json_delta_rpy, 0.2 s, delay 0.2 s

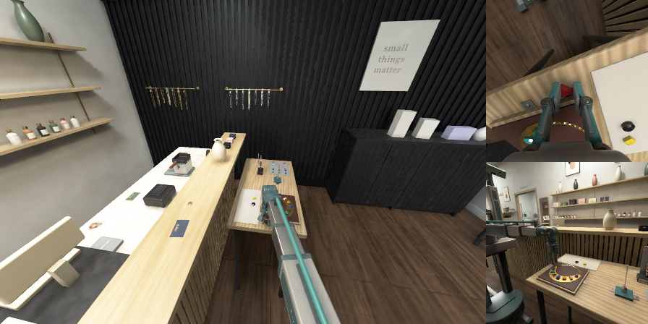R 717 154 21, 0 0 -100, 33 94 0, 21. Camera 45 184 795, 86 14 -49, 16 -99 0

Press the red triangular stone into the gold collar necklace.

{"arm": {"position": {"x": 0.0, "y": 0.0, "z": 11.2}, "grip": 0.00}}
